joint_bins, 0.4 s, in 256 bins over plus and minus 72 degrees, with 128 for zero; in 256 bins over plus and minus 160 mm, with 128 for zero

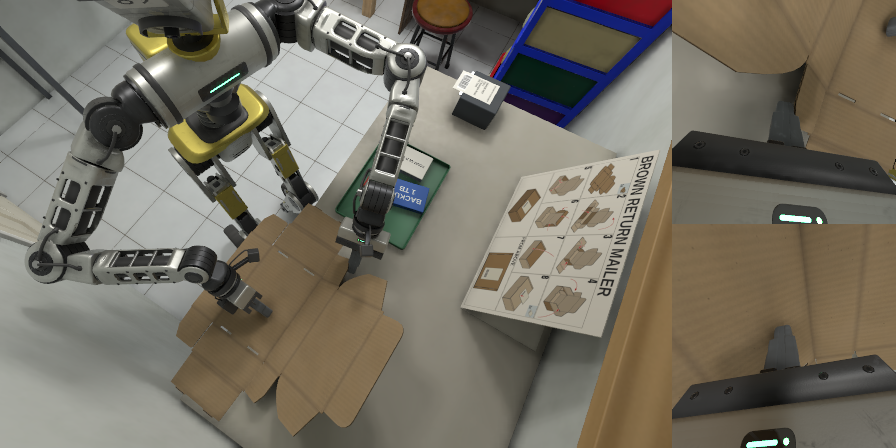R joints 32 62 -45 121 -139 62 -50, 474 -243 875, 62 15 -77, 75 19 64, 0. L joints 88 21 -102 81 -86 44 -7, 539 -21 894, 23 -49 -84, -90 -43 0, 0. Torso joints 393. Base. Camera 646 -188 1702, -25 25 -94, 68 74 1

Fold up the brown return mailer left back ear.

128 128 128 128 128 128 128 1 135 131 125 149 116 127 151 0 128 128 128 128
